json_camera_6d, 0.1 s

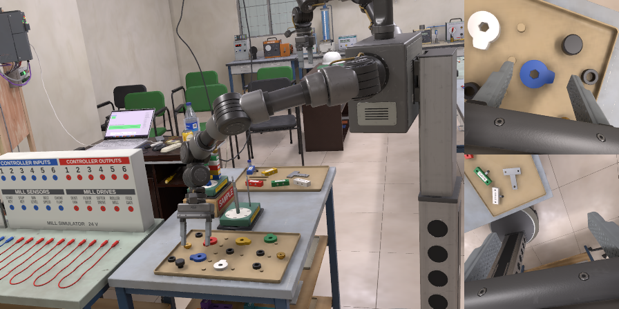R 326 -401 2201, 12 95 27, 45 -30 84, 110. L -115 276 1583, 0 99 -16, -96 4 27, 69. Base. Camera 746, -12 -95 -27
{"right": {"position": [0.326, -0.401, 2.201], "rotation": [-0.884, -0.025, 0.467, 0.452, -0.296, 0.841], "gripper": 0.110}, "left": {"position": [-0.115, 0.276, 1.583], "rotation": [-0.268, -0.154, -0.951, -0.963, 0.040, 0.265], "gripper": 0.069}, "base": [0.000, 0.000, 0.000]}

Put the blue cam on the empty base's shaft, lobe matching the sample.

{"right": {"position": [0.326, -0.401, 2.201], "rotation": [-0.884, -0.025, 0.467, 0.452, -0.297, 0.841], "gripper": 0.110}, "left": {"position": [-0.114, 0.281, 1.585], "rotation": [-0.267, -0.153, -0.952, -0.964, 0.039, 0.264], "gripper": 0.069}, "base": [0.000, 0.000, 0.000]}
